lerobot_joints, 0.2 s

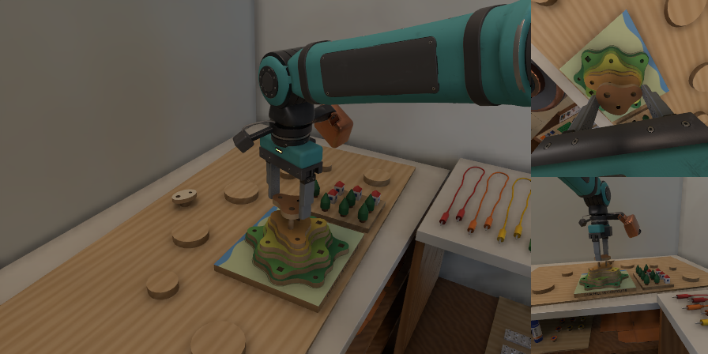R joints 0 6 101 0 73 87, 708 6 87, 0 0 -100, 100 6 0, 74. Camera 184 407 503, 73 -49 -49, -56 -83 -1
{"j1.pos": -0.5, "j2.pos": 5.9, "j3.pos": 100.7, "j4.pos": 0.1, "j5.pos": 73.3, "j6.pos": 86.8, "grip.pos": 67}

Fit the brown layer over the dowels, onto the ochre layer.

{"j1.pos": -0.6, "j2.pos": 5.8, "j3.pos": 101.0, "j4.pos": 0.1, "j5.pos": 73.1, "j6.pos": 88.5, "grip.pos": 58}
